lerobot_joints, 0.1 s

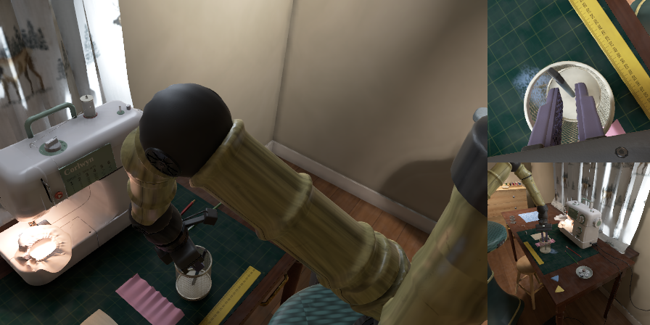R joints -71 50 -22 114 -7 30 126, 355 285 91, 16 -35 -92, -91 -42 0, 15. Torso joints 684. Camera -165 296 812, 76 -14 -64, -12 -99 7
{"j1.pos": -70.8, "j2.pos": 49.5, "j3.pos": -21.8, "j4.pos": 114.2, "j5.pos": -6.6, "j6.pos": 30.2, "j7.pos": 125.5, "grip.pos": 14, "t1.pos": 683.7}

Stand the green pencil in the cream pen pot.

{"j1.pos": -71.4, "j2.pos": 47.6, "j3.pos": -22.6, "j4.pos": 113.2, "j5.pos": -7.4, "j6.pos": 32.9, "j7.pos": 124.8, "grip.pos": 14, "t1.pos": 683.8}
